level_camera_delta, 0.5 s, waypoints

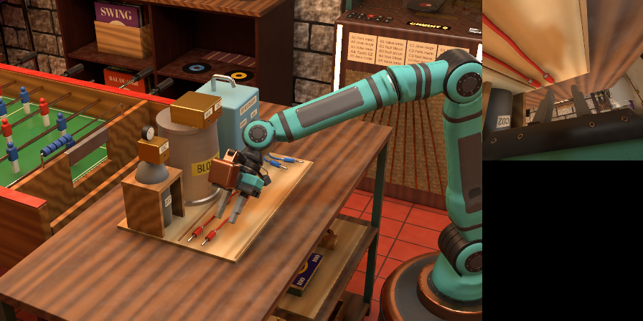R -57 953 1363, -40 71 -58, 81 -3 -59, 33. Camera 1029, -1 50 87, 100 2 0

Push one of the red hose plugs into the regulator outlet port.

R477505524496487506500
